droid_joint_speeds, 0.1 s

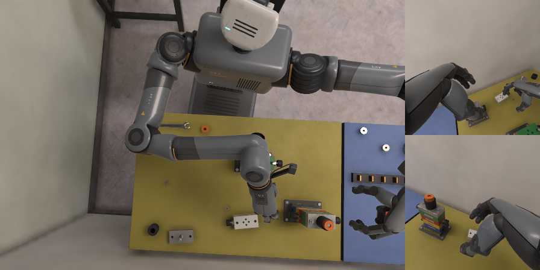R joints 85 27 -55 111 56 -86 95, 492 182 273, -5 39 -92, 99 15 1, 61, tips 17 8 124, 27 85 125, 6 85 125, -13 40 67. L joints 116 110 -75 90 -64 88 -151, 453 328 475, 5 -38 -93, -99 -14 0, 60, tips 17 -8 124, 27 -85 125, 6 -85 125, -13 -40 67. Torso joints 545. Base. Camera 408 -57 1126, -9 -2 -100, -18 98 0

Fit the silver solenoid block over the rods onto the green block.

[0.00, 0.00, 0.00, 0.00, 0.00, 0.00, 0.00, 0.37, 0.000, 0.000, 0.000, 0.000, 0.000, 0.000, 0.000, 0.000, 0.000, 0.000, 0.000, 0.000, 0.00, 0.00, 0.00, 0.00, 0.00, 0.00, 0.00, 0.37, 0.000, 0.000, 0.000, 0.000, 0.000, 0.000, 0.000, 0.000, 0.000, 0.000, 0.000, 0.000, 0.000, -0.001, 0.000, -0.48]
